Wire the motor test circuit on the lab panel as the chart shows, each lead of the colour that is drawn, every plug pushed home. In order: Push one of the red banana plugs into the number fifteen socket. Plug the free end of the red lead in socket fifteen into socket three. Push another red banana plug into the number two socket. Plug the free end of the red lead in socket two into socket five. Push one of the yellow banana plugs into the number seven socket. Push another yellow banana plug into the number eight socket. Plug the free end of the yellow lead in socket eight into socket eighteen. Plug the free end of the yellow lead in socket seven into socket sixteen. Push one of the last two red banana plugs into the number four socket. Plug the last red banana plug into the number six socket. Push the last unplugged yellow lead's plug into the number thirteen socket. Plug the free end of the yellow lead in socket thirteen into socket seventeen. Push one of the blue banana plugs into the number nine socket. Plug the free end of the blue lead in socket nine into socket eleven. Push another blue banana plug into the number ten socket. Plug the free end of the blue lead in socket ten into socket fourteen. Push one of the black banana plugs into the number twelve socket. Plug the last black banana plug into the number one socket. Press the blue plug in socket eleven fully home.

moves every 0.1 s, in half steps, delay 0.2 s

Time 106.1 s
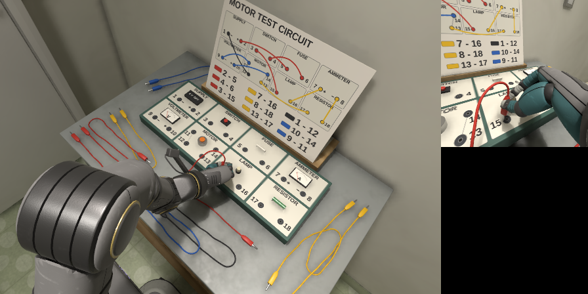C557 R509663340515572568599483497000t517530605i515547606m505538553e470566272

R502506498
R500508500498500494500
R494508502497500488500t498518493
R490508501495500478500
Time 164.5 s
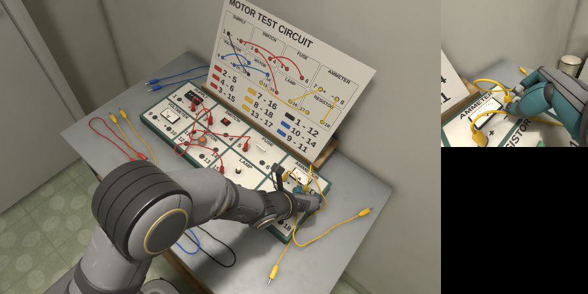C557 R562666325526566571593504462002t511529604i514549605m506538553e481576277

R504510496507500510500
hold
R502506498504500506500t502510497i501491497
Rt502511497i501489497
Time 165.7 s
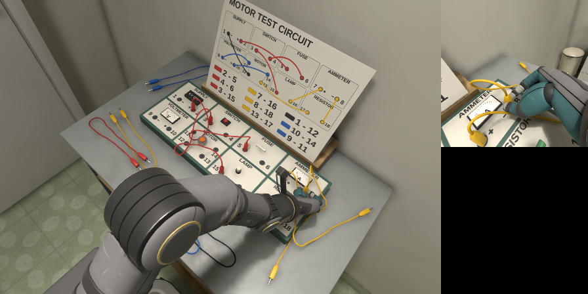C557 R563668325522565573592511462001t511529604i513548605m506538553e485576275

R500518498i507467479
R500524498
R502526500
R502528500
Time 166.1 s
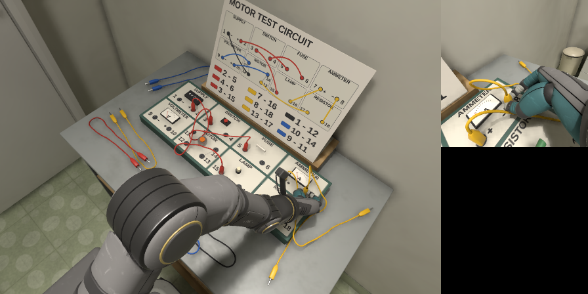C557 R563669325522564573592511463000t511530604i514548605m506538553e486577275

R500524500
R500522500
R500516502t505532484i506470482
R500506502t502517493i502484492m500500503
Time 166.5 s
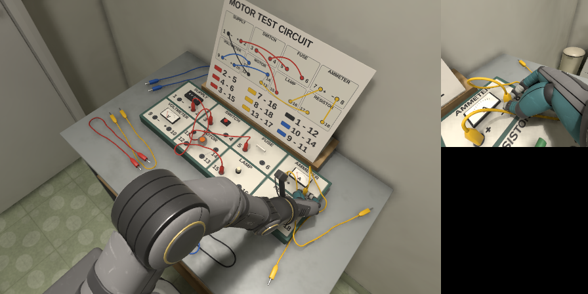C557 R563671325522564574592511463000t512530604i514547605m506538553e487578276

R500502502t500499499i499502499m500498506
R500500502t500492500i499509500m500499505
Rt500491500i499510500
Rt500491501i499509501m500500502
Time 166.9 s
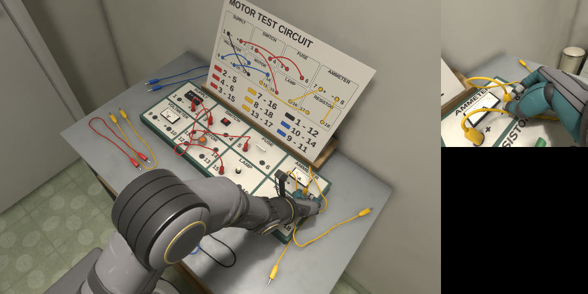C557 R563671325522565573592511463002t513529604i514550605m506537557e487578276

Rt500496500i499503500
Rt500499500m500500502
Rt500501500i500498500
R498490492m499500502
R495472478
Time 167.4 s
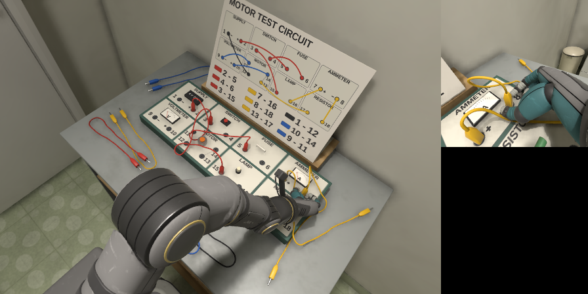C557 R563671325522565573592511463014t513521604i512558605m506536560e486578276

R489442457498500500500m500500502
R480410435492500502500
R476396428482500507500
R474404432465500512500
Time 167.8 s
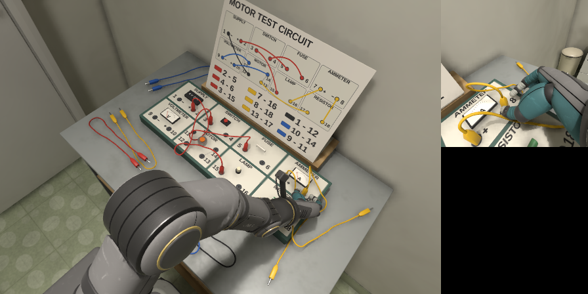C557 R562667321522565573592511462012t513522604i513557605m505536562e486575273

R475422444455500519500
R473444454443498523500
R472460460436498526500e391526574
R472472458428498528500e413544579
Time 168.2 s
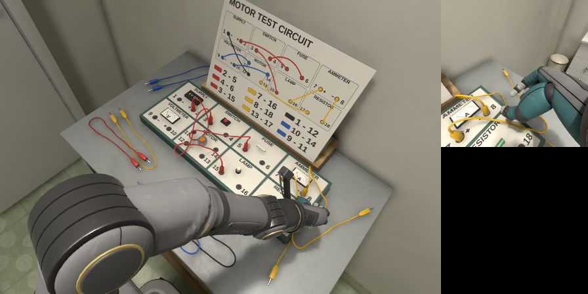C557 R558654310518578560591510460012t513522604i513557605m506536562e474564267

R473478456424500528500e440552571
R475486450420502529500e462556564
R475490450420504529500e483556557
R475494450420504531500e499558554
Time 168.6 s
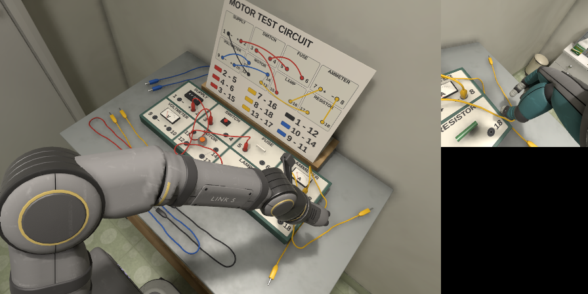C557 R553651303505595530591508459012t513522604i513557605m506536562e460568277

R475500450422504531500
R475522450422504533500
R473552450424506534500
R475590452428506534500
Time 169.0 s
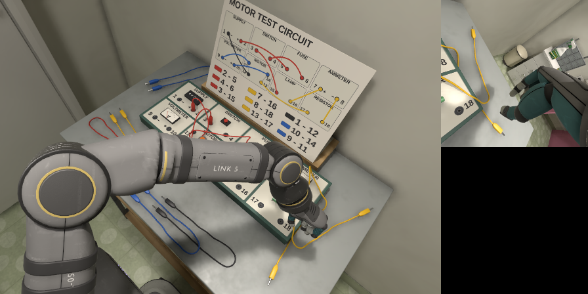C557 R549650294490599490589504454012t513522604i513557605m506536562e458576285

R477622457434506532500
R480628463444504527500
R486616469457504521500
R489580477471502514500
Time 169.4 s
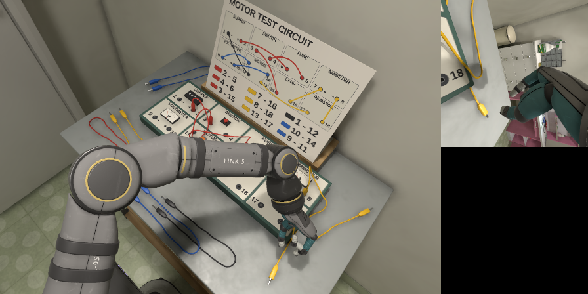C557 R545662286474585455587501451012t513522604i513557605m506536562e463590293

R495546486
hold
hold
hold
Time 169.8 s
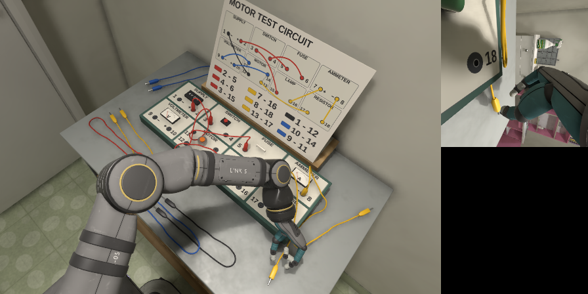C557 R543675283467575442586500450012t513522604i513557605m506536562e468603297

hold
R498506496
R494514492
R491524485
R489528483t500502500i500497500
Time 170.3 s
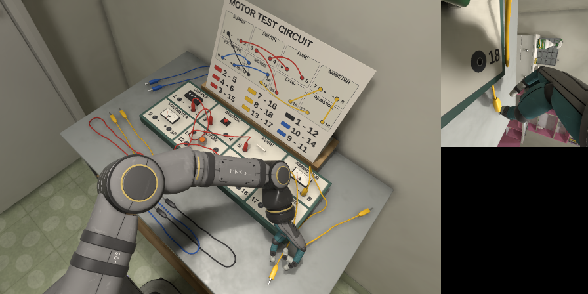C557 R543675282467574442586500450012t513522604i513557605m506536562e468603297

R489530483t500504500i500495500
R489526483t500504500i500495500
R493520490t500504500i501494500
Rt500504500i501494500
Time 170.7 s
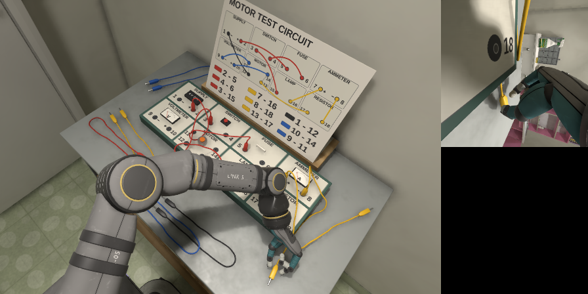C557 R541679280467574442586500450009t513524604i513554606m506536562e468604298

Ri501494500
R500502498t500504500i501494500
Rt500503499i501495498
R500498498502500500500t501510497i502489495m500500498
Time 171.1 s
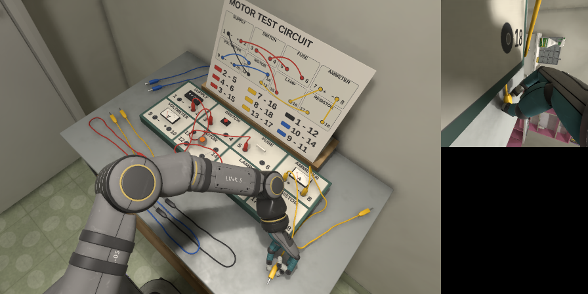C557 R540681279467574442587499450003t513527605i513550606m506536562e467605298

R500476500504500500500t502516494i503483492m500500497
R502446504508500496500t502517494i503482492
R503400512521498489500t501511496i502489496m500500497
R503366522533496480500t500506498i500493498m500500497e444396471
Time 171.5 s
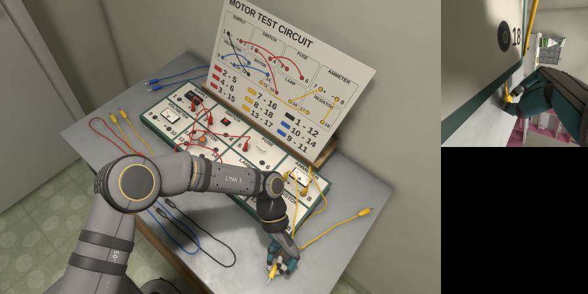C557 R540680279467575443587500450001t513528604i514547605m506537560e467605298

R500348540546494475500t501507498i499492497
R497352554554494471500t502509497i501490496m500500497
R496388562558494469500t502511496i502488495
R496430562562496468500t502513496i502487495m500500497
